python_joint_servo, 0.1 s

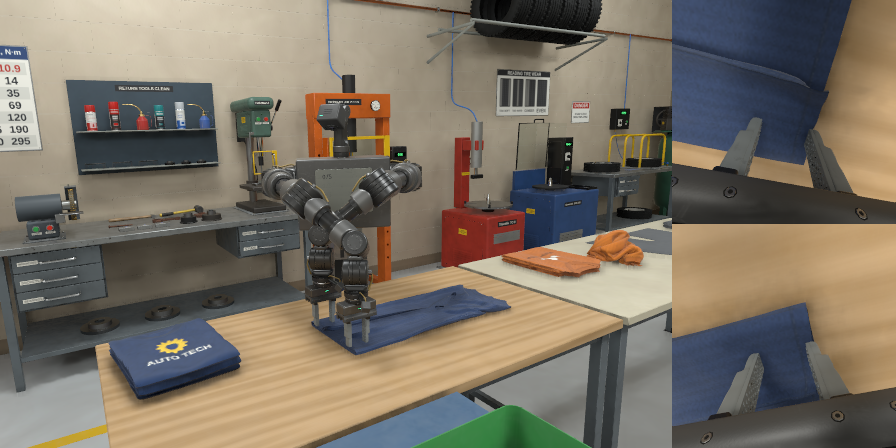R joints 91 -13 -137 56 -48 25 -37, 596 -16 25, 0 0 -100, 42 -91 0, 46. L joints 94 -24 -129 79 -50 11 41, 431 -105 26, 0 0 -100, 43 -90 0, 47. Torso joints 763. Base. Camera 1874 -152 621, -98 7 -19, 7 100 -3
right.servo_j([1.584, -0.219, -2.397, 0.973, -0.845, 0.438, -0.653])
right.gripper.move(0.046)
left.servo_j([1.638, -0.412, -2.260, 1.378, -0.871, 0.190, 0.707])
left.gripper.move(0.047)
torso.move(0.763)
base.move(0.000, 0.000, 0.000)

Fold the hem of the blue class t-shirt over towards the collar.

right.servo_j([1.570, -0.222, -2.404, 0.959, -0.838, 0.437, -0.657])
left.servo_j([1.604, -0.404, -2.238, 1.354, -0.905, 0.168, 0.677])
